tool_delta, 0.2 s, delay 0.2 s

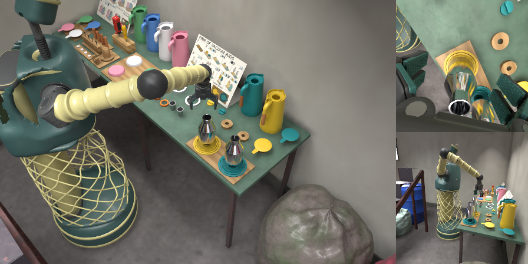R 8 1426 1446, 1 100 0, 100 -1 -2, 112. Base. Camera 1665, -1 75 66, 100 1 0

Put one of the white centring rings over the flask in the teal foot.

R583479552500500506500 B500500500
